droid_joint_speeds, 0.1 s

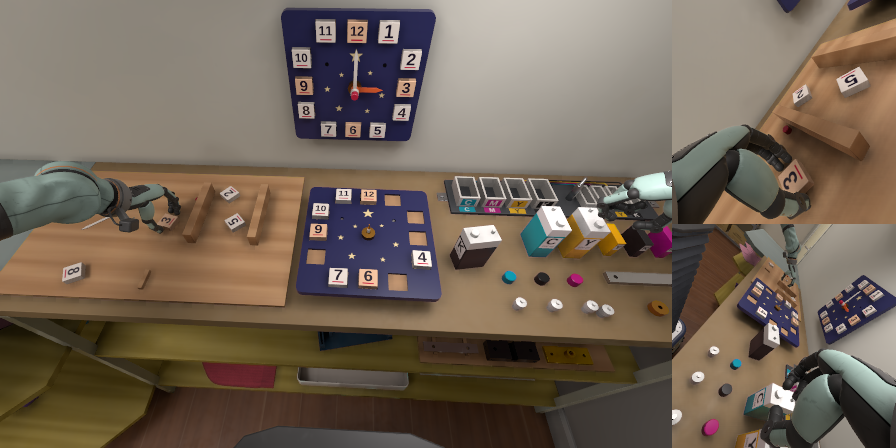R joints 74 98 -80 92 158 -66 -56, 467 -412 154, 0 0 -100, 41 91 0, 13, tips 14 22 91, 15 57 91, 5 37 62. L joints 54 80 -67 94 80 -35 31, 545 379 25, 0 -1 -100, -97 25 -1, 38, tips 12 -14 105, 18 -64 106, 3 -64 105. Torso joints 225. Base. Head 3 44. Camera 150 4 541, 61 4 -79, 5 -100 -1

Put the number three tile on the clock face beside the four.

[0.00, 0.00, 0.00, 0.00, 0.00, 0.00, 0.00, 0.84, 0.000, 0.000, 0.000, 0.000, 0.000, 0.000, 0.000, 0.000, 0.000, 0.00, 0.00, 0.00, 0.00, 0.00, 0.00, 0.00, 0.55, 0.000, -0.029, 0.000, 0.000, 0.030, 0.000, 0.000, 0.025, 0.005, 0.000, 0.000, 0.000, 0.00, 0.00, 0.00]
